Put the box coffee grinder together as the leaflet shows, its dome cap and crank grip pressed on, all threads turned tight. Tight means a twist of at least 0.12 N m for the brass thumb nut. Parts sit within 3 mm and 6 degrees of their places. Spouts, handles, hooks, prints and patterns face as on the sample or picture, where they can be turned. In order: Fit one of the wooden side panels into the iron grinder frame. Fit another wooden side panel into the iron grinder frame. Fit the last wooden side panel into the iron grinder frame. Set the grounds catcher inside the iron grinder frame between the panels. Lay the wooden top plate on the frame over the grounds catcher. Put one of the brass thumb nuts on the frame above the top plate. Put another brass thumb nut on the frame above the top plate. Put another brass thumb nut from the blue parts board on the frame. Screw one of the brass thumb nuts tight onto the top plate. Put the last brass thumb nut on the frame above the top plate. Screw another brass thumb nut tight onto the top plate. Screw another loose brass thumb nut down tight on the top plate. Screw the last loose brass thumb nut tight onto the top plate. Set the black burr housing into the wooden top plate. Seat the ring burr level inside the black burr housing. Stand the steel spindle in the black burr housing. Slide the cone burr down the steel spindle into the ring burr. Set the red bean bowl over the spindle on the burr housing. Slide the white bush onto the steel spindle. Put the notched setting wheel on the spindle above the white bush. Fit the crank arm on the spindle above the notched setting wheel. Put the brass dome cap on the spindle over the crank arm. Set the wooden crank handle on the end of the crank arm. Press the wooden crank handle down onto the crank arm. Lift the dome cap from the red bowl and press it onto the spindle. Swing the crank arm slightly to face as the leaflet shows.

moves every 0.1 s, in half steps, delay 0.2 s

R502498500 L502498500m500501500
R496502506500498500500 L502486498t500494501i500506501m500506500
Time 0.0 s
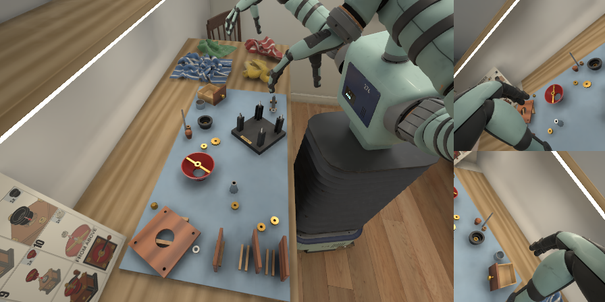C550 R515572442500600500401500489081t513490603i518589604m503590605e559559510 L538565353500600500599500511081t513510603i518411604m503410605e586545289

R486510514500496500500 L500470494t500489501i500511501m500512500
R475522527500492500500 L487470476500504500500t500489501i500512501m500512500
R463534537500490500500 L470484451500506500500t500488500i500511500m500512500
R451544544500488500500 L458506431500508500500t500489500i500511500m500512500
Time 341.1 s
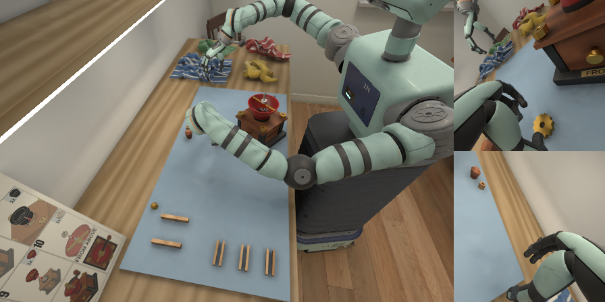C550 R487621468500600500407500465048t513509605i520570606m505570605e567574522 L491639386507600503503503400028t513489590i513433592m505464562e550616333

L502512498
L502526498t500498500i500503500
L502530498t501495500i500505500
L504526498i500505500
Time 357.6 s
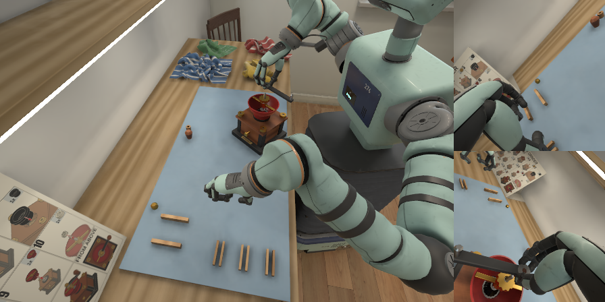C550 R531593396498600497406497467010t513528604i521551605m504552604e551540480 L503610309500600501599500484027t513487591i513433591m505463562e585600276

Rt500523490i497487495
hold
hold
R502498502498500500500
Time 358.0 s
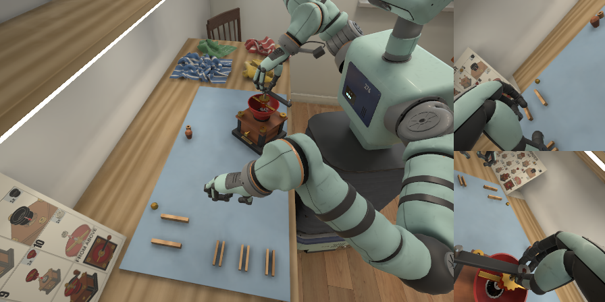C550 R531595395498600497405497468010t513528604i521551605m504552604e550541479 L503610309500600501599500484027t513487591i513433591m505463562e585600276

R502498504496500498500
R502498504496500496500t505522491m501488495
R500500504494500496500t504516494i497491496m501491496
R500500504490500496500t505515495m501492497
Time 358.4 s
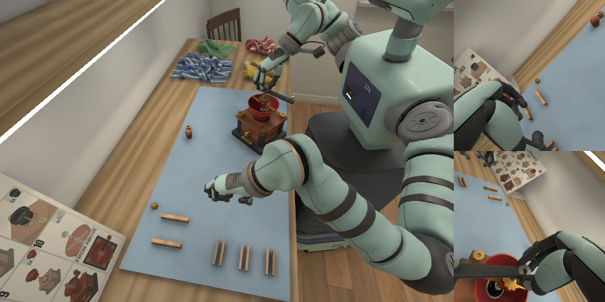C550 R531596395498600496405496468010t510529604i521550605m504553605e550541479 L503610309500600501599500484027t513487591i513433591m505463562e585600276

R502502506490500494500
R502508506492500496500t503517494
R502510504496500498500
R502512502
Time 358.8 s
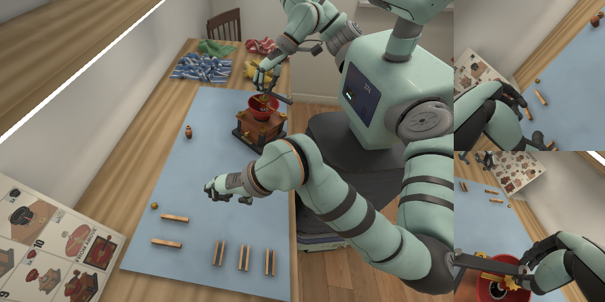C550 R531596395501600490405498468011t512528604i520550605m506553605e549543483 L503610309500600501599500484027t513487591i513433591m505463562e585600276

R502512500
R502510502
R502510504
hold
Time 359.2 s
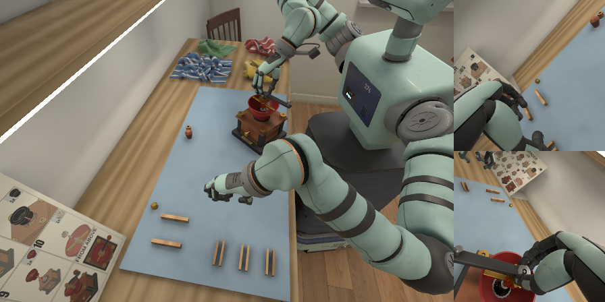C550 R531600396503599488405499468011t513527604i520550605m506553605e548545483 L503610309500600501599500484027t513487591i513433591m505463562e585600276

R502500502
hold
hold
hold
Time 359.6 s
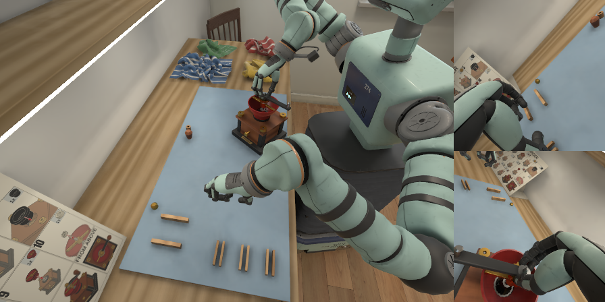C550 R531601396503599488405499468011t513527604i520550605m506553605e548546483 L503610309500600501599500484027t513487591i513433591m505463562e585600276

Lt501502503i500498505m500500504
Lt501507509i502491511m499497518
Lt503515512i503483512m499478536
Lt500520509i504482507m500456537
Lt499516504i505491503m501452524
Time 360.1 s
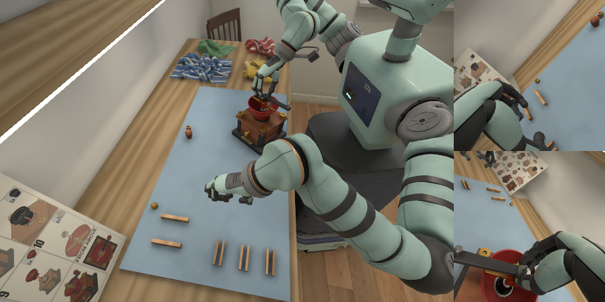C550 R531601396503599488405499468011t513527604i520550605m506553605e548546483 L503610309500600501599500484028t513488592i513432594m505463565e585600276

Li504498501m501465507
Rt503517494i498492497 Li503498500
hold
Lm500498500
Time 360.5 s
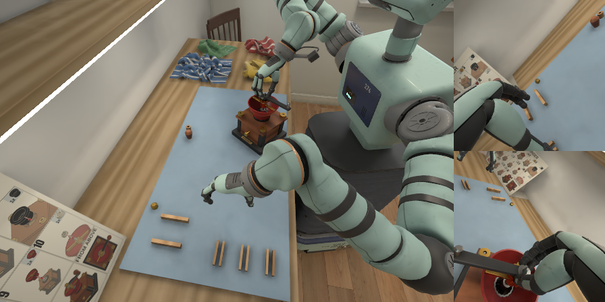C550 R531601396503599488405499468011t513527604i520550605m506553605e548546483 L503610309500600501599500484081t513509603i518413605m505416606e585600276

hold
hold
hold
hold
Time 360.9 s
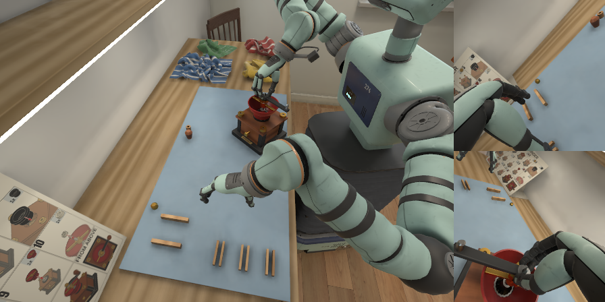C550 R531601396503599488405499468011t514527604i520551605m506552604e548546483 L503610309500600501599500484081t513510603i520411604m505410605e585600276

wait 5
Rt500517494
hold
hold
hold
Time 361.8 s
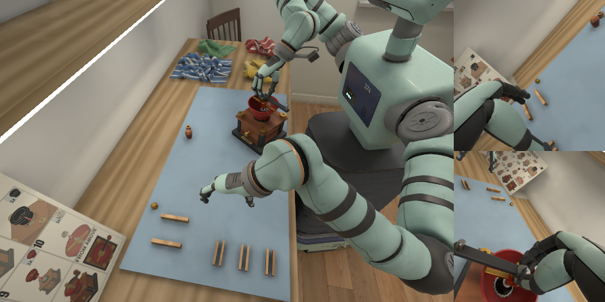C550 R531601396503599488405499468011t514527604i520551605m506552604e548546483 L503610309500600501599500484081t513510603i520411604m505410605e585600276

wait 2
Rt500511497i499495499m500496499
Rt500502500i500499500m500499500
Rt500499500i500501500m500501500
Rt500499500i500501500m500502500
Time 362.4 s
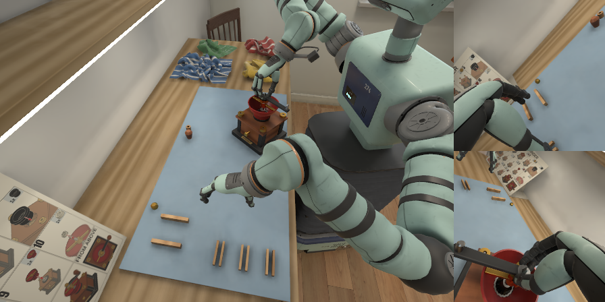C550 R531601396503599488405499468012t514527605i520551605m506552605e548546483 L503610309500600501599500484081t513510603i520411604m505410605e585600276

Rt500498500i500502500m500502500
Rt500498500i500502500m500503500
Rt500495499i500505499m500505500
Rt499496500i500504500
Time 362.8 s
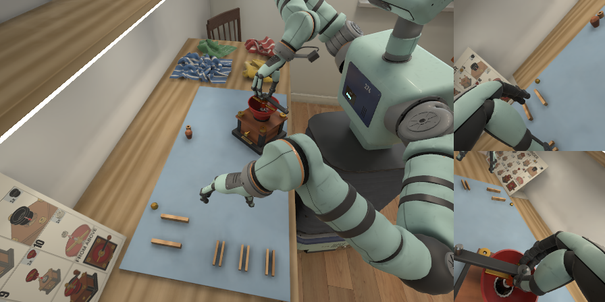C550 R531601396503599488405499468017t514525605i520553605m506555605e548546483 L503610309500600501599500484081t513510603i520411604m505410605e585600276

Rt499497500m500502500
Ri500502500
R502490502t500498500i500503500m500501500 L502490502t500492501i500508501m500505500
R502476502t500498500 L498474504t500486501i500513501m500511500
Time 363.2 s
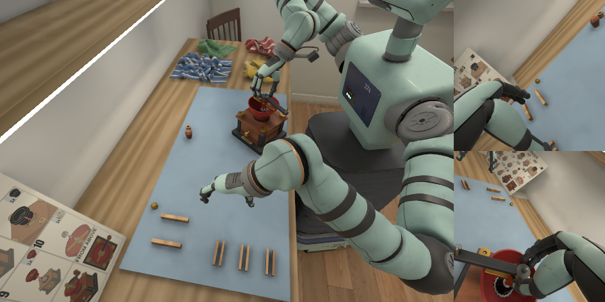C550 R531601396503599488405499468025t513520605i520557605m506559605e548546483 L503610309500600501599500484081t513510603i520411604m505410605e585600276

R496470512 L486462506500496500500t500485501i500514501m500513500
R479480541502500500500 L460458513500492500500t499488500i500512500m500512500
R462494565504498502500 L435470520498488500500t499488500i500512500m500512500
R453510580504498502500 L415496527498484500500t500487500i500511500m500512500
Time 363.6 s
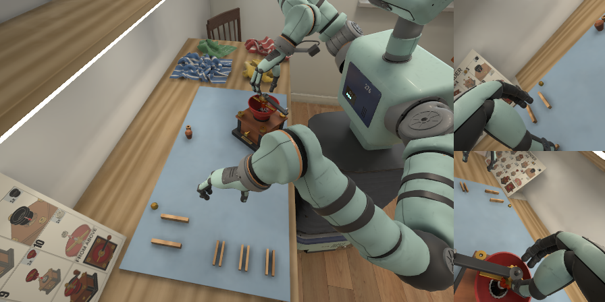C550 R531598396503599488405499468028t513519605i520560605m506560605e549545484 L502606309500600501599500485064t513498605i520423605m505420605e583597277

R451520584 L407520529498484502500t500495500i500505500m500512500
R451524584504500502500 L409536527498484502500t500496500i500505500m500505500
R453524582506498502500 L413544523500482502500t500497500i500504500m500505500
R455526582 L417550521500484504500
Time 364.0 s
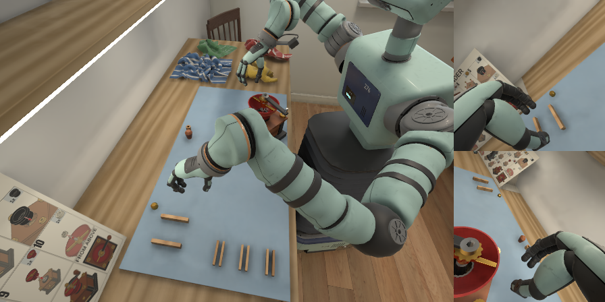C550 R519600415502600490406499467029t513519605i520560605m506560605e553552499 L481606314501600500600499497037t513486605i520436606m505436605e567595288

R453528582504500502500 L419556521498484504500t501495499i500503499m500504499
R451528582506500502500 L421562523498484502500t500499500i500501500m500501500
R451528582 L429566520498486502500
R453530580504498502500 L445568516498490504500i500499500
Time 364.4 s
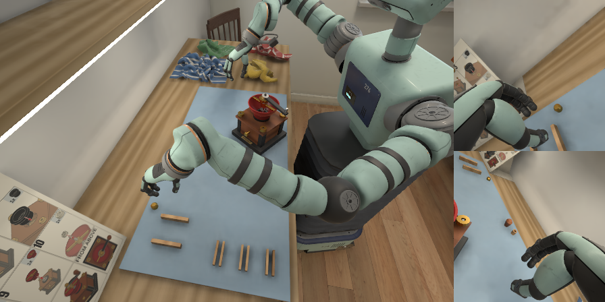C550 R508607433501600494406499466029t513519605i520560605m506560605e560560511 L462618319501600501600499510029t513482604i520440605m505440605e555597303

R455528580504498502500 L462562509498494504500
R453528580504498502500e515514516 L482548505498496502500
R455526576506500502500 L496532500
R460522569506500502500 L502514498
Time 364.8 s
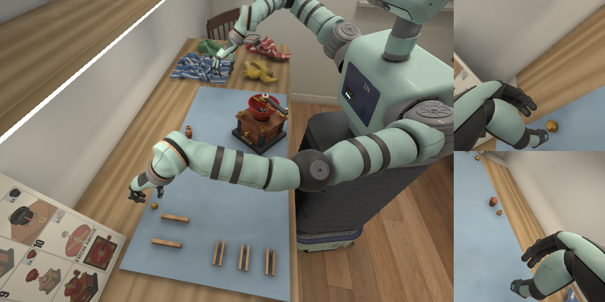C550 R497614451501600496406500465029t513519605i520560605m506560605e566565518 L451633322501600500599499516031t513482605i520439605m505439605e548596319

R466520557
R475514541502500502500
R487508524 L506498500
R496500510
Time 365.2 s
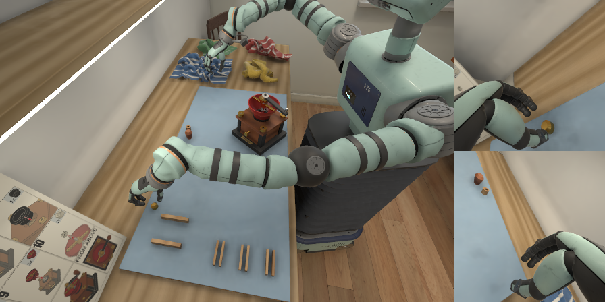C550 R488620466501600499407500464029t513519605i520560605m506560605e568568520 L450636322501600499599500517031t513482605i520439605m505439605e547596323

R500496500
hold
hold
hold
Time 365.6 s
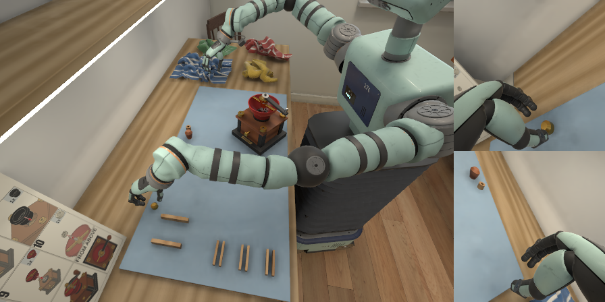C550 R487621468500600500407500464029t513519605i520560605m506560605e568568521 L450636322500600499599500517031t513482605i520439605m505439605e547597323

hold
R504496496 L510496500
hold
L508496498
hold
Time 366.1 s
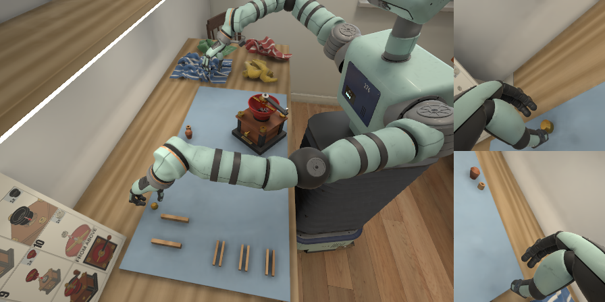C550 R487621468500600500406500465029t513519605i520560605m506560605e568568521 L450636322500600499599500517031t513482605i520439605m505439605e547597322

hold
L508512500
R504496498 L508524500502500502500t500496500i500502500m500502500
L506528498t500494500i500504500m500505500
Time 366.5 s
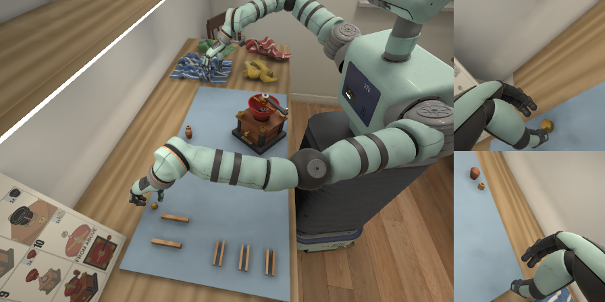C550 R487621468500600500407500465029t513519605i520560605m506560605e568568521 L451636322500600499599500517031t513482605i520439605m505439605e547597321

L506524498t500494500
L506514500t500495500i500504500m500505500
R502496500 Lt500495500i500504500m500505500
Lt500495500i500504500m500505500
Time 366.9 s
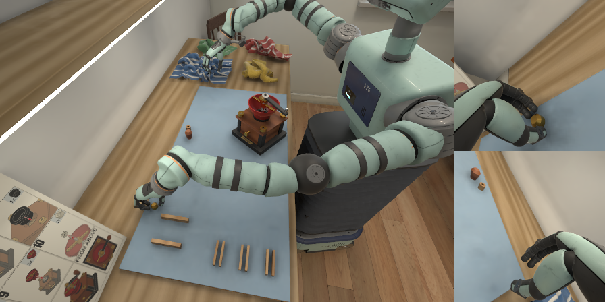C550 R487621468500600500407500465029t513519605i520560605m506560605e568568521 L451643322500600500599500517021t513477605i520443605m505444605e548601321

Lt500495500i500504500m500505500
Lt500500499i500504500m501500500
Lt500500499i500502500
Lt501487496i499504499m500506498
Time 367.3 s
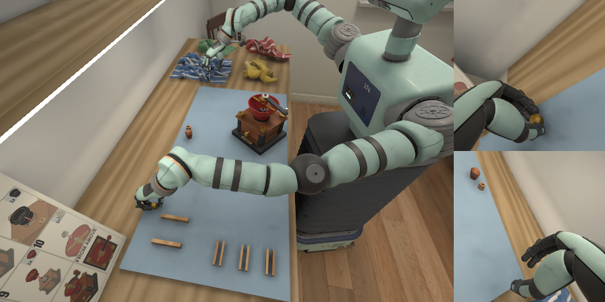C550 R487621468500600500406500465029t513519605i520560605m506560605e568568521 L451643322500600500599500517014t513474605i520447605m505447606e548601321

Lt502476491i499508497m499511495
Lm499511495
Lt502479492i499508497m499511495
hold
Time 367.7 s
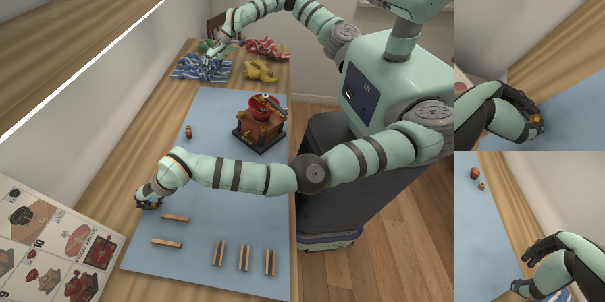C550 R487621468500600500407500465029t513519605i520560605m506560605e568568521 L451643322500600500599500517011t513471604i520448605m505448605e548601321

Lt501480493i498508497
L506494500
L508480502
L512462504
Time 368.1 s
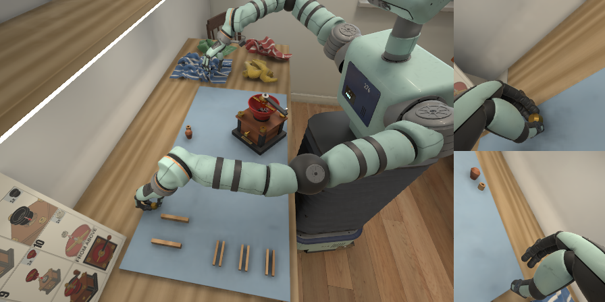C550 R487621468500600500407500465029t513519605i520560605m506560605e568568521 L451643322500600500599500517010t513471604i520448605m505448605e548601321

L523444515
L535432529
L549430538t501479491i499509496m500512494
L560432550500500500500t502477490i499511496m500514494
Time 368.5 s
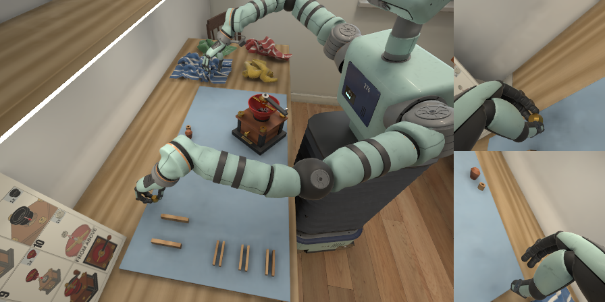C550 R487621468500600500407500465029t513519605i520560605m506560605e568568521 L453634325499600500599501517010t513471605i520448605m505448605e549601317

L566438556498500500500t502474488i498512496m500515493
L568444558t502473487i498512496
L570448560500500500500m499516492e506492486
L570450564
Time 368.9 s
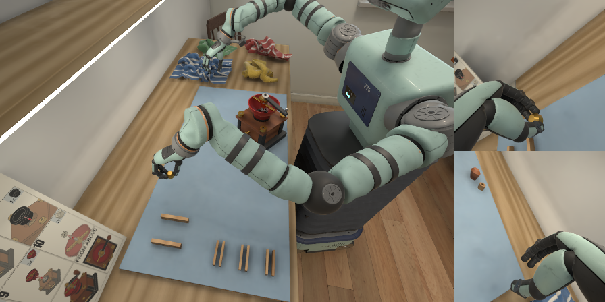C550 R487621468500600500406500465029t513519605i520560605m506560605e568568521 L466620336498600499599502517010t513471604i520449605m505448605e553602310

L572452564500500500500
L572454564
L572456564500500500500
L572460564
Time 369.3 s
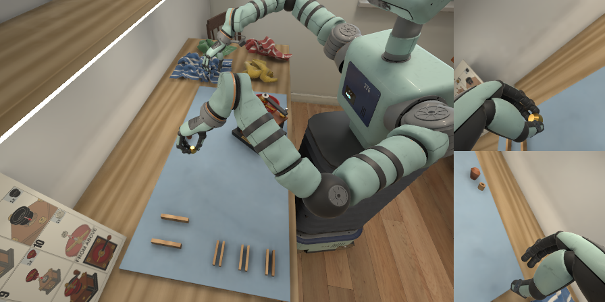C550 R487621468500600500407500465029t513519605i520560605m506560605e568568521 L481610350497600498599504517009t514470604i520448605m504448605e554600307

L574460566
L574460566500500500500
L574460566i497513495
L574462566
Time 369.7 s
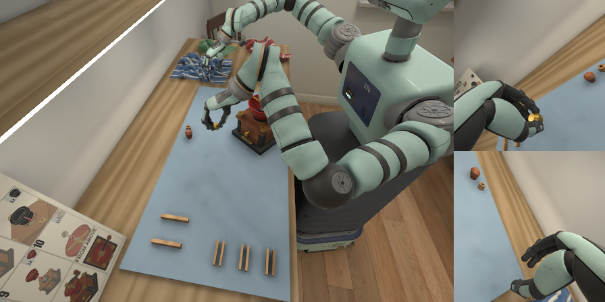C550 R487621468500600500407500465029t513519605i520560605m506560605e568568521 L497602364496600498598505517009t513470604i520448605m504448605e552592308

L576464565500500500500
L576468567e495426538
L576472569500500500500e500418548
L576478567e506416548
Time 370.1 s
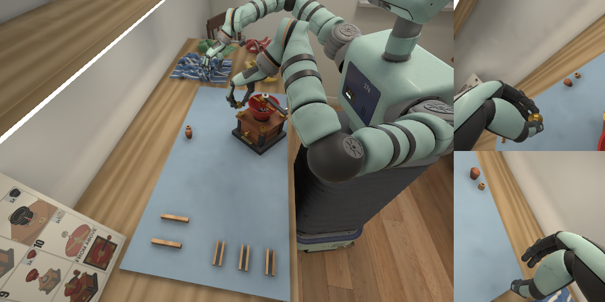C550 R487621468500600500407500465029t513519605i520560605m506560605e568568521 L513594378494600497598506517009t513470604i520448605m504448605e551576312

L572490560500500498500
L562502552500500500500
L541514535500500500500e505466534
L521520515t501475488i498514494
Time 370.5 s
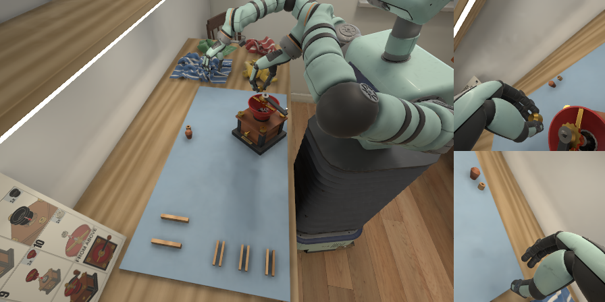C550 R487621468500600500406500465029t513519605i520560605m506560605e568569521 L528592393494600496598507517009t513470604i520448605m504448605e552558322

L508514504
L504504498
hold
hold
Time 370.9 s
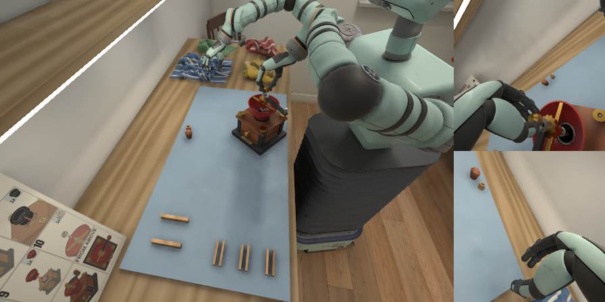C550 R487621468500600500406500465029t513519605i520560605m506560605e568568520 L532596396494600496598507517009t512470604i520449605m504448605e553554327

hold
hold
L500496496t505475488i498512495
L498498496
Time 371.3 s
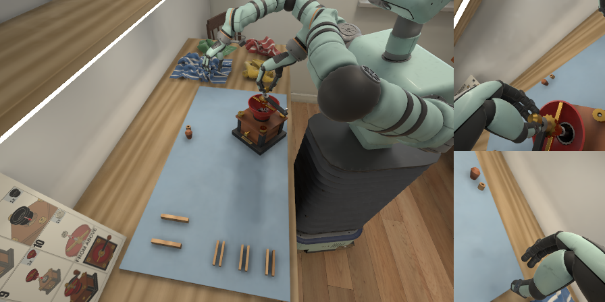C550 R487621468500600500407500465029t513519605i520560605m506560605e568568520 L532595396494600496598506517009t510470604i520449604m504448605e553554327

hold
hold
hold
L504496498498500500500
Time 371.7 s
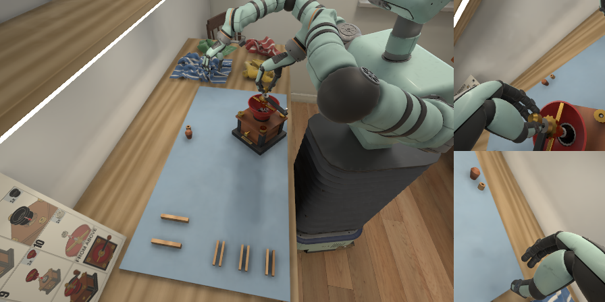C550 R487621468500600500407500465029t513519605i520560605m506560605e568568520 L531596396494600496598506517009t511470604i521449604m504448605e553554327

L504498498
L504500498496500500500
L504502498494500502500
L504504500t506475488i497513495m501516491
L504508500496500500500
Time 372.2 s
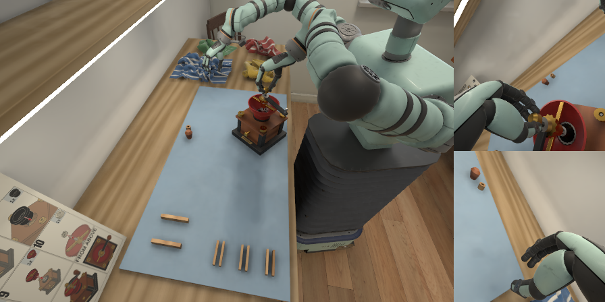C550 R487621468500600500406500465029t513519605i520560605m506560605e568568520 L532596396494600494598507517008t511470604i521449604m504448605e553553328

L504510498
L504512498
L502512498m496515492
L502512498t504475489i497510496m495514493
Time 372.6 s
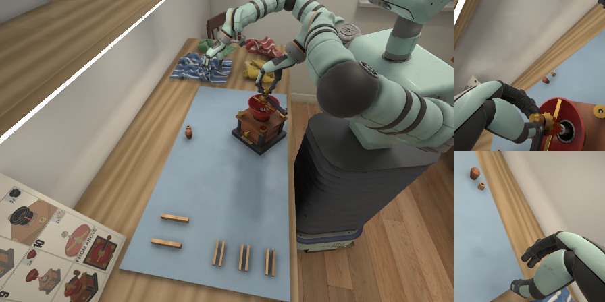C550 R487621468500600500406500465029t513519605i520560605m506560605e568568520 L532598396494599491598508517010t512471604i521450604m509448605e553553329

L502516498t505473488i497510496
L502520498t506472487i497511496m497516493
Lt504472487i498511496m499514494
Li498511496
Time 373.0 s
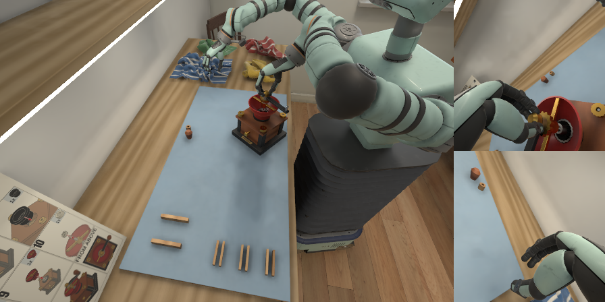C550 R487620468500600500406500465029t513519605i520560605m506560605e568568520 L532600396493599491598508517010t512471604i520450604m505448604e552554329

L500506496
L500496496
L502496496
hold
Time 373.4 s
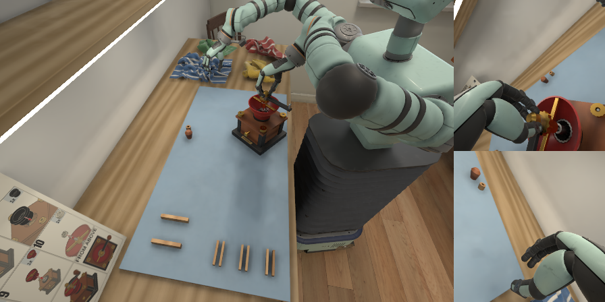C550 R487621468500600500406500465029t513519605i520560605m506560605e567568520 L532600396493599491598508517009t511470604i520449604m503448605e552554329

hold
hold
hold
L502500498t503480491i498509496m501511495
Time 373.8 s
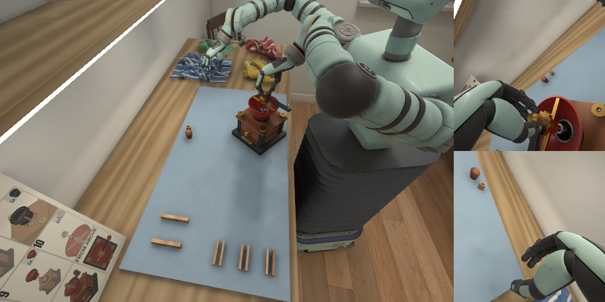C550 R487621468500600500407500465029t513519605i520560605m506560605e568568520 L532599396494599491598508517008t511469604i521449605m503448605e553553329

Lt501493498i499503499m501504499
Lt500501500i500499500m500499500
Lt500501500i500499500
Lt500501500i500498500m499499500
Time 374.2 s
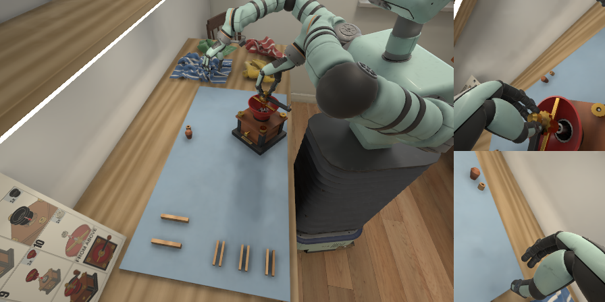C550 R487621468500600500406500465029t513519605i520560605m506560605e568568520 L532599396494599491598508517009t511470604i521448604m504447605e553553329

Lt500502500i500498500m499498500
Lt501506500i500495501m500496500
Lt501507500i500495500m501495499
Lt501505500i499497500m502498499
